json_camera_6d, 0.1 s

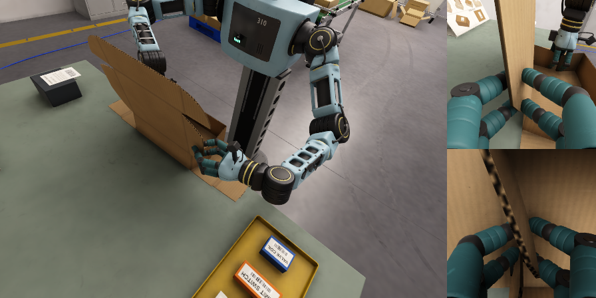R -250 -129 835, -14 65 75, 80 52 -30, 0, tips 18 -1 128, 19 14 128, -19 5 129, -19 -9 130. L -64 7 577, -85 -34 41, 52 -68 51, 0, tips 18 6 130, 19 -8 131, -19 -8 131, -19 6 128. Base. Camera 1404, 13 -64 -76
{"right": {"position": [-0.250, -0.129, 0.835], "rotation": [0.577, -0.560, 0.594, 0.804, 0.515, -0.296], "gripper": 0.000, "thumb": [0.018, -0.001, 0.128], "index": [0.019, 0.014, 0.128], "middle": [-0.019, 0.005, 0.129], "ring": [-0.019, -0.009, 0.130]}, "left": {"position": [-0.064, 0.007, 0.577], "rotation": [-0.106, -0.647, -0.755, 0.522, -0.682, 0.512], "gripper": 0.000, "thumb": [0.018, 0.006, 0.130], "index": [0.019, -0.008, 0.131], "middle": [-0.019, -0.008, 0.131], "ring": [-0.019, 0.006, 0.128]}, "base": [0.000, 0.000, 0.000]}

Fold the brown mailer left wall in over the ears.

{"right": {"position": [-0.247, -0.116, 0.840], "rotation": [0.606, -0.547, 0.577, 0.783, 0.537, -0.313], "gripper": 0.000, "thumb": [0.019, 0.006, 0.124], "index": [0.019, 0.001, 0.123], "middle": [-0.019, -0.015, 0.119], "ring": [-0.019, 0.013, 0.119]}, "left": {"position": [-0.076, 0.021, 0.569], "rotation": [-0.160, -0.609, -0.777, 0.515, -0.723, 0.461], "gripper": 0.000, "thumb": [0.017, -0.005, 0.125], "index": [0.020, 0.011, 0.122], "middle": [-0.017, 0.009, 0.122], "ring": [-0.019, -0.014, 0.115]}, "base": [0.000, 0.000, 0.000]}
